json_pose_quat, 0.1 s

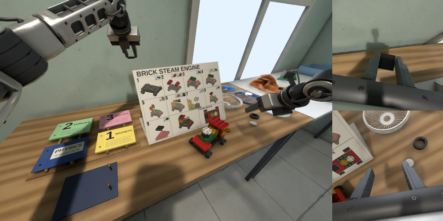R 557 -319 868, 63 11 -77, 17 -99 0, 57. L 691 241 1050, 65 12 -76, 17 -98 0, 31. Base. Camera 128 10 1132, 82 9 -57, 11 -99 0
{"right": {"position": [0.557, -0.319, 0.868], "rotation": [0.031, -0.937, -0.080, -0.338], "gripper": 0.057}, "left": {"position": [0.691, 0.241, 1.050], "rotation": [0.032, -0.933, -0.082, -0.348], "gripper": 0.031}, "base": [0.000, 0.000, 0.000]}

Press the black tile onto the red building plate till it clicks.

{"right": {"position": [0.560, -0.326, 0.867], "rotation": [0.024, -0.937, -0.067, -0.341]}, "left": {"position": [0.677, 0.192, 1.069], "rotation": [0.014, -0.936, -0.034, -0.349], "gripper": 0.020}}
